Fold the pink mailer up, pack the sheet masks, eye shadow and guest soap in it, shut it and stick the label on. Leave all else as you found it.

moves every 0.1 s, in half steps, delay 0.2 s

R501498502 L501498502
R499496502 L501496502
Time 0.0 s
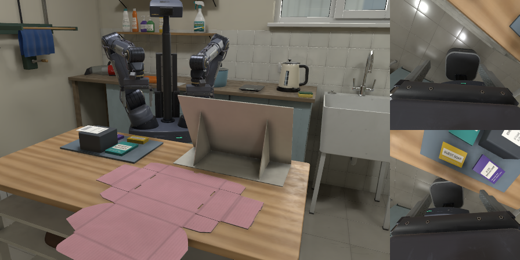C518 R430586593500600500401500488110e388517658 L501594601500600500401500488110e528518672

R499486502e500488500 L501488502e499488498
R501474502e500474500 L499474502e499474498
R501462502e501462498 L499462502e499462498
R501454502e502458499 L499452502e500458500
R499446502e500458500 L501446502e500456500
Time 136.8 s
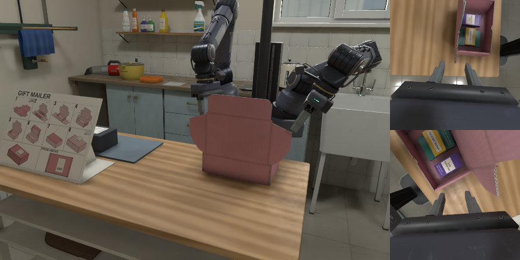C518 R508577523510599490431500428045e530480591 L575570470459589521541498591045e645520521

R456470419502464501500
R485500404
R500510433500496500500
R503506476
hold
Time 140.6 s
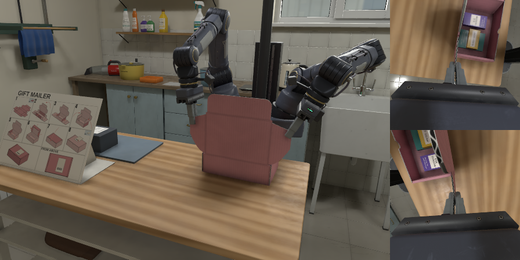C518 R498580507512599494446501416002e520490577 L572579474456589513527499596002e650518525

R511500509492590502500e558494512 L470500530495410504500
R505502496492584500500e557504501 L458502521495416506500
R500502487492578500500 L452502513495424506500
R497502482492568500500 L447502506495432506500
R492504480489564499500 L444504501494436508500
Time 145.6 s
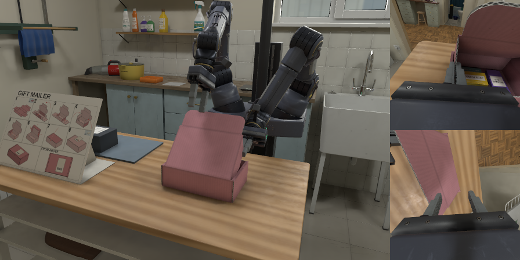C518 R500562490484589457451455425060e524483588 L537596477462529412408498539002e596509528

R512540532
R508548527
R505558517
R500562506e511518474
R494556495
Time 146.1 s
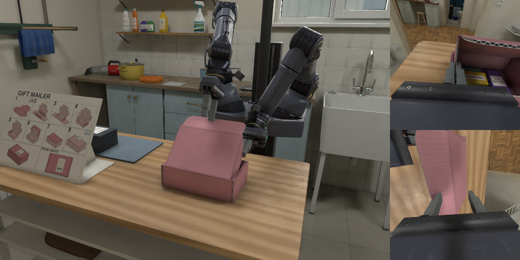C518 R509572493482590461463457417059e529484586 L537596478462529412408498539002e596510528

R494540495
R499506504
R504474513
R504456513
R500460508500500500500
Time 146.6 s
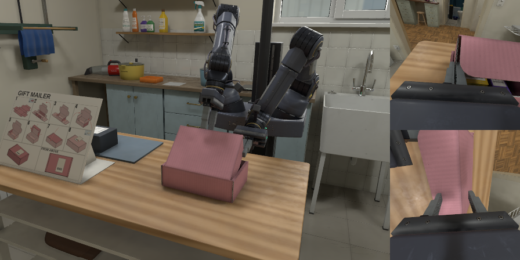C518 R509581492483591461463458417060e530487582 L537596477462529412408497539002e596510528

R499476502
hold
R501498502
hold
L501498502498500501512
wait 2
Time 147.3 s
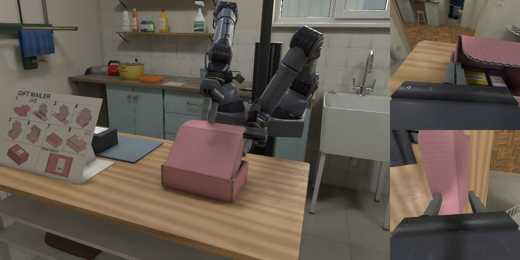C518 R509573494483591462463458417060e530484586 L537596477462530412408497539002e596509528

hold
hold
hold
L506496513
L521486540
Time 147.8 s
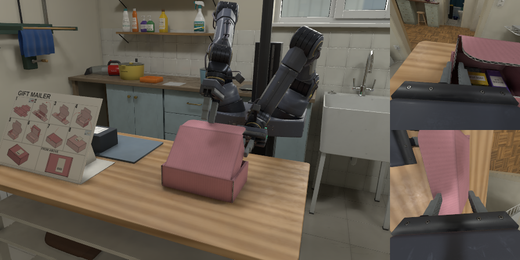C518 R509573494483591461463458417060e530484586 L537596477462529412408498539014e596509528

L546480547500494500486
L580488515501482498500
L589496483504482486500
L557500468514502462500
L520502469524526440500
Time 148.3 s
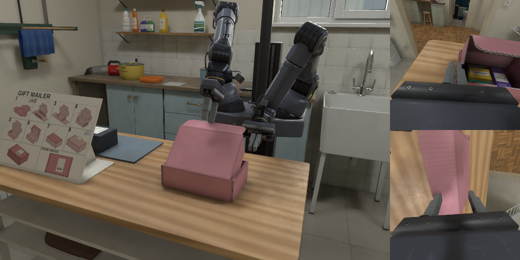C518 R509573494483591461463458417060e530484586 L547593483467530411406498534005e600505529

L504500472528536433500e509436558
L503500476527534439500e485448559
L499498482521528454500e469464549
L498500488515520468500
L501500491514516471500
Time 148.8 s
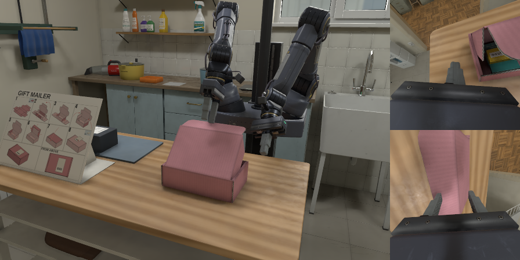C518 R510573494483591461463458417060e530484586 L554594474474562426424534555000e605492540

L504502493514514471500
L503508495513514475500
L501506496509512481500e364530575
L498494492504510486500
L495484489502508487500
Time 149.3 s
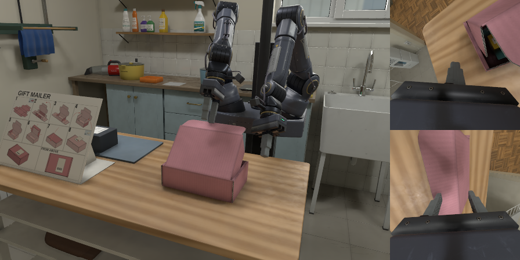C518 R509573494483591461463458417060e530484586 L555596472481576438443543570000e587489553

L504494493504506486500
L505500494506508486500
L505500494506508486500
L503500495506508486500
L503498495506508486500
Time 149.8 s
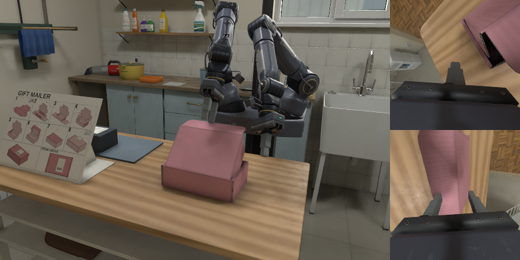C518 R509573494483591462463458417060e530484586 L554594469486581443455546576000e563499566

L500500494508512485500
L493504490521534485500
L483506484534554488500
L479506479541566492500
L478508482544568493500
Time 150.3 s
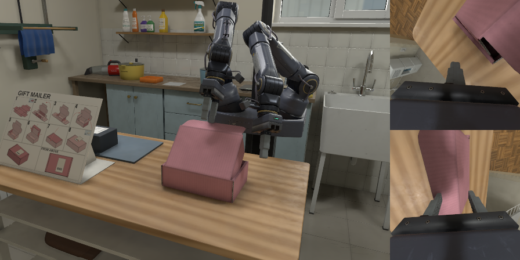C518 R509573494483591461463458417060e530484586 L553595467487589456477541588000e559505564

L480506483543564495500
L479506486537558497500
R513496496 L466510485529544499500
R530492489 L443520484516526499500
R541490485 L431528486508514500500
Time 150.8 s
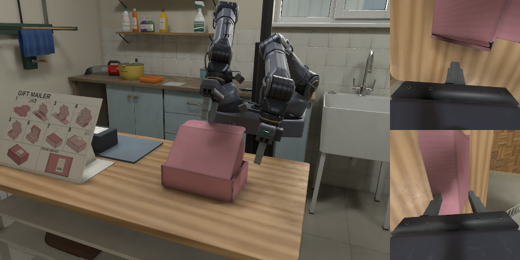C518 R509573494483591462463458417060e530484586 L547597462480598501532506594000e571516538

R543494485 L447528497502506501500
R541496485 L469524507
R525500494 L485514507
R510498499 L495512504
L501514502
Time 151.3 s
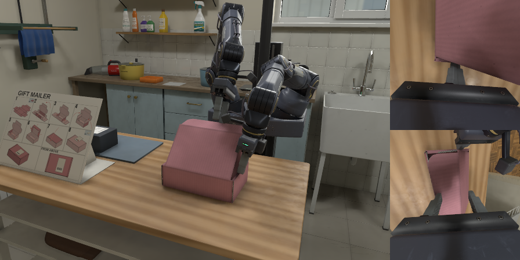C518 R519572490482591462463458417060e535485584 L535604460481598509541500591000e572534528

L503512503
R501500502 L502510501
hold
hold
R504524505
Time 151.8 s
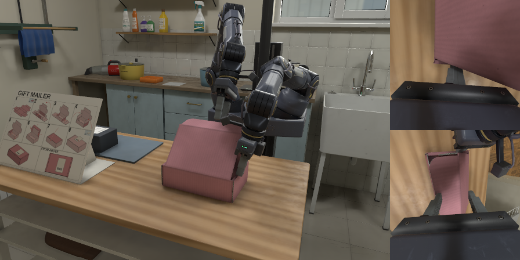C518 R520572490483591461463458417060e536486584 L534606460480598508541501591000e572535528

R509548508500502500500
R506560505
R501554496
R496548487
R492542481
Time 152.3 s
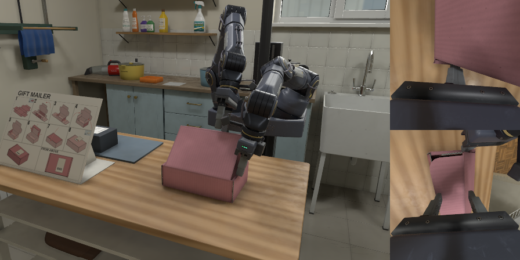C518 R521580491482591462463458417060e537488581 L534606460480598508541501591000e572536528

R492538481
R492536481
R493536485e507526475
R495534489
R497530497
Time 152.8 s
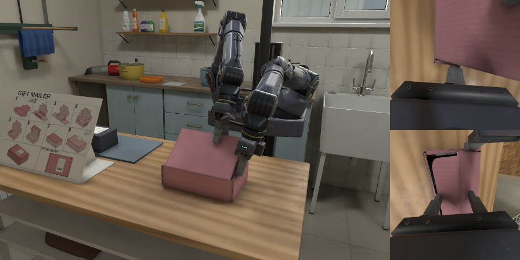C518 R519592486482591462462458417061e536494574 L534606460480598508541501591000e572536528

R499530502498500501507
R499526504
R501524510
R506516521
R511510530
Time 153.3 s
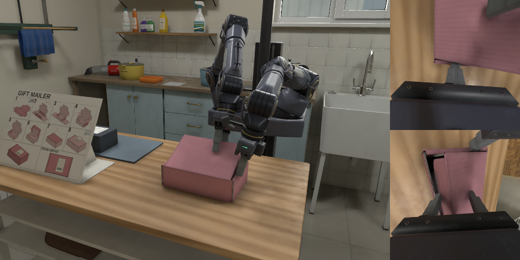C518 R519599486482590461463457418062e538498571 L534606460480598508541501591000e572536528

R510520524
R507540515
R502544508
R499538504502500499500
R499532502
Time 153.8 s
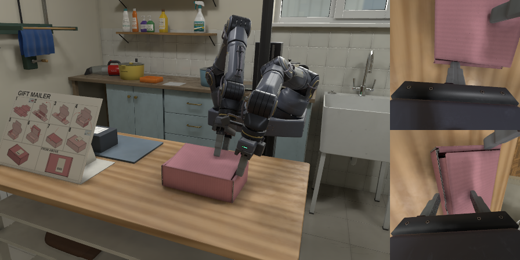C518 R521606490482590461463457418068e540498570 L534606460480598508541501591000e572536528

R499522502
R499486504
R502460506
R501460504
R501480502
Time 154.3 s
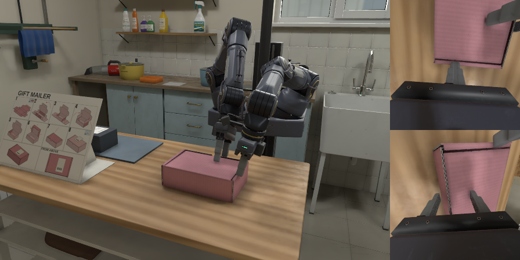C518 R521609491482590461463457418068e541501568 L534606460480598508541501591000e572536528

hold
hold
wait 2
R502498501
hold
R502500499
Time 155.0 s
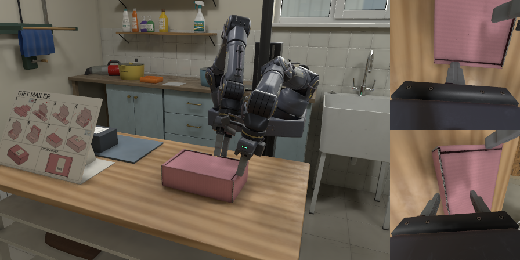C518 R521604491482591461463458418068e540498571 L534606460480598508541501591000e572536528

R500500500
hold
hold
R495464525477520486462 L503498503
R485434546454540474500 L503486503502496499500
R463432557444548467500 L503468503504474501500
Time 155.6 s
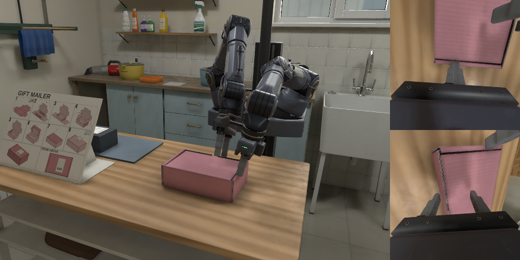C518 R521604491482591461463458418068e540498571 L534606460480598508541501591000e572536528

R442452551444548467500 L503452503509452503500
R421466543444548467500 L495450506512442507500
R410474540444548467500 L488454510512438507500
R406478541444548467500 L478460517512438507500
R408478541442548468500 L475464520512442505500
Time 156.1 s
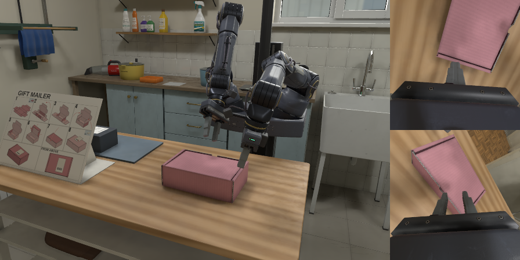C518 R512592502483572433427445459033e532484585 L534599460477597508519496598000e573530529

R408476541442550468500 L483476514507462504500
R410476540442548468500
R412476540443548469500
R410478540446546466500
R412484541461526455500
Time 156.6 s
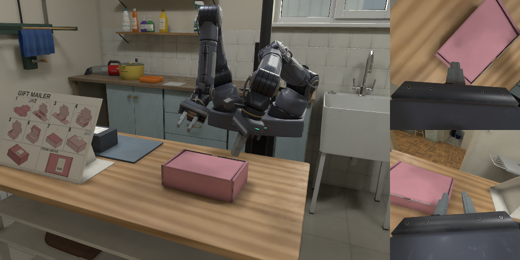C518 R485585513463536415409470527030e511488582 L530591463469595505475487596000e570522535

R415488543477504446500 L501498504
R426492539490488447500
R440494535497478451500
R445496533500474452500
R445498533501474454500
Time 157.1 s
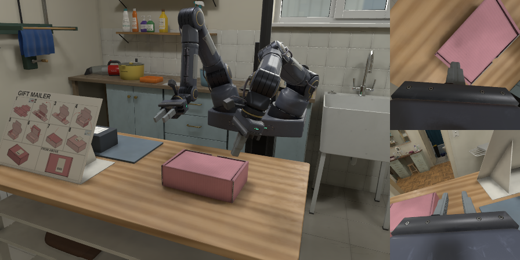C518 R463582524459528413414519547030e491489593 L529591463469595505475487596000e570522535

R445498533501476456500
R443496534502474453500
R442496535501472448500e457530511
R435500541503468441500
R432500544503466436500
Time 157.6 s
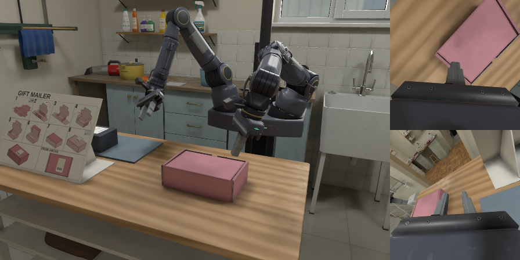C518 R449581531490538408420552530030e477489613 L529591463469595505475487596000e570523535

R429500547503466434500
R432498544501466435500
R441498539499470442500
R445496533499474448500
R460496525500480460500
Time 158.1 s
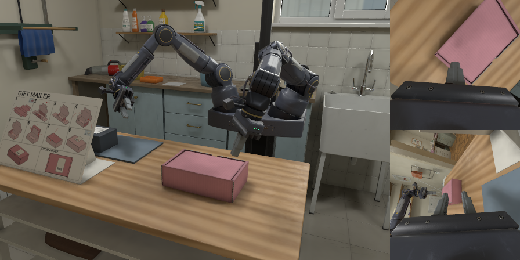C518 R428581543541530414458590511030e459509610 L529591463469595505475487596000e570523535

R483496512498490480500
hold
hold
hold
hold
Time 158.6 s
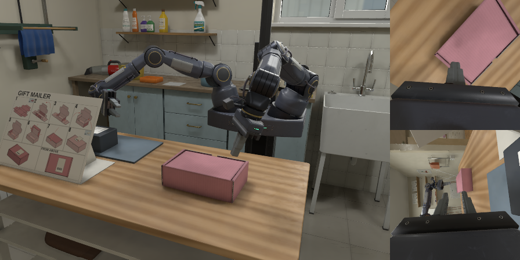C518 R419581549560515421484598507030e449529610 L529591463469595505475487596000e570522535

hold
R504496501
hold
R504498501
hold
hold
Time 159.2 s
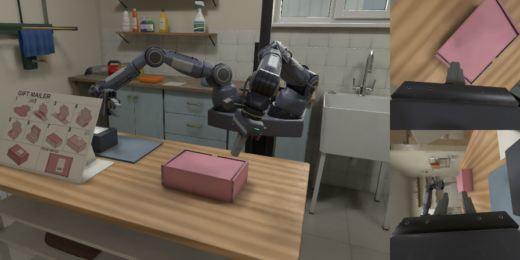C518 R420580549559515421484598506030e450529610 L529591463469595505475487596000e570523535

B500499500
B500492500
B500480500
B500465500
R497500503 B500452500
R497500503500500500500 B500444501
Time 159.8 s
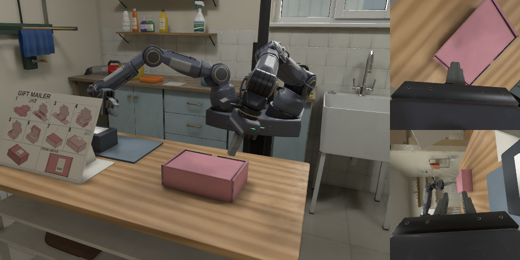C518 R416580550559515421483598506030e446529611 L525591465469595505475487596000e567523536

B500439501
B500440501
B500444500
B499453500
B499463500
